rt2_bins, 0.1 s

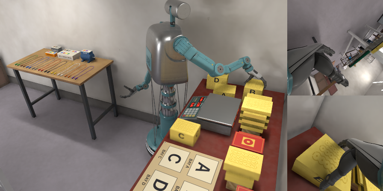R 630 -284 914, 1 -1 -100, 72 -69 2, 96, tips 15 -27 115, 21 120 116, 4 119 119. L -379 236 740, -92 2 39, 39 1 92, 96, tips 15 12 123, 21 -106 124, 4 -106 125. Base. Camera -516 -1718 1933, 14 83 -54, 98 -21 -7

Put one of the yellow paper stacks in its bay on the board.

0 128 128 128 128 128 128 0 128 136 131 127 123 130 128 126 129 128 128 128 128 128 128 0 128 128 128 128 128 128 128 128 128 128 128 128
